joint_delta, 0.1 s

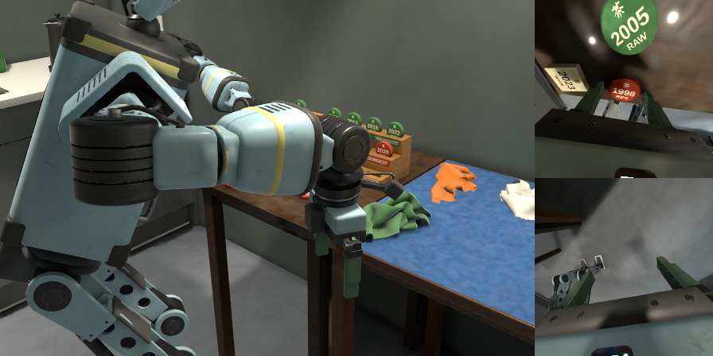R joints 62 106 -41 120 -81 80 -161, 336 -507 957, 0 0 -100, 0 -100 0, 110. L joints 102 60 -105 122 88 -72 -96, 324 248 780, -29 -12 -95, 41 -91 -1, 68. Torso joints 412. Base. Camera 63 -1168 1442, 22 88 -42, 96 -26 -4

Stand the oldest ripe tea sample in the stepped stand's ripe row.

L495499499495496505498500 B500500500
